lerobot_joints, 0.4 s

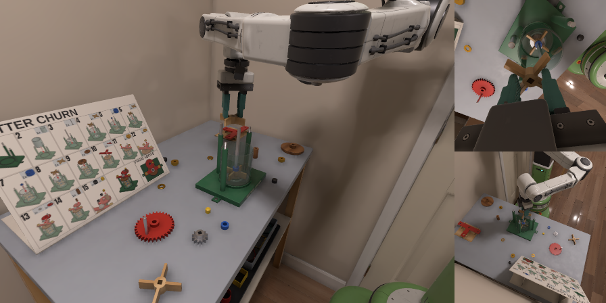R joints -80 82 90 114 -82 -93 9, 689 147 256, 0 0 -100, -69 -72 0, 35. Torso joints 579. Base. Camera 359 724 472, 45 -76 -46, -84 -53 6
{"j1.pos": -79.7, "j2.pos": 82.1, "j3.pos": 90.4, "j4.pos": 114.2, "j5.pos": -82.5, "j6.pos": -92.9, "j7.pos": 9.3, "grip.pos": 37, "t1.pos": 579.3, "forward.pos": 0.0, "left.pos": 0.0, "turn_left.pos": 0.0}

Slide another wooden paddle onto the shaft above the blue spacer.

{"j1.pos": -78.6, "j2.pos": 82.0, "j3.pos": 90.8, "j4.pos": 118.0, "j5.pos": -82.5, "j6.pos": -93.1, "j7.pos": 4.9, "grip.pos": 27, "t1.pos": 579.9, "forward.pos": 0.0, "left.pos": -0.1, "turn_left.pos": 0.0}
